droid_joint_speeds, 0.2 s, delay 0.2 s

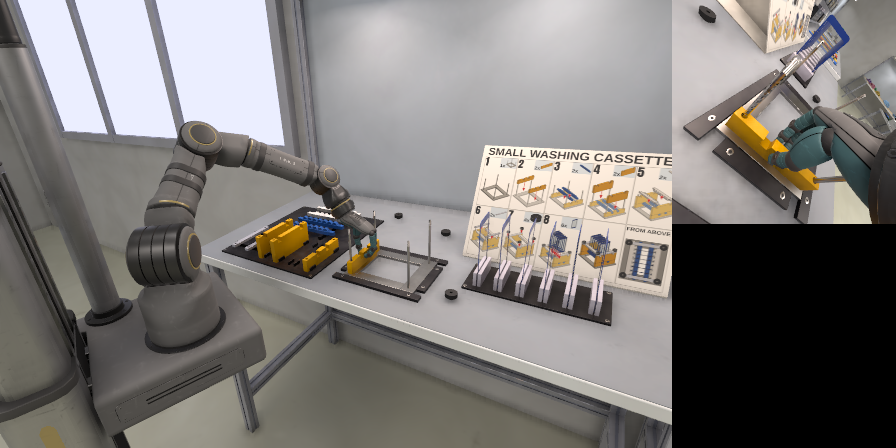R joints 121 -53 122 96 11 45 78, 529 39 30, 1 5 -100, 36 -93 -4, 8, tips 12 27 106, 18 48 105, 3 49 105. Torso joints 515. Base. Camera -5 -675 502, 49 78 -40, 82 -56 -8

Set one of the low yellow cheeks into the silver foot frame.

[-0.05, 0.07, -0.05, 0.01, -0.03, 0.06, -0.01, 0.84, 0.000, -0.006, 0.000, 0.000, 0.009, -0.002, 0.000, 0.008, -0.005, -0.001, 0.000, 0.000, 0.00]
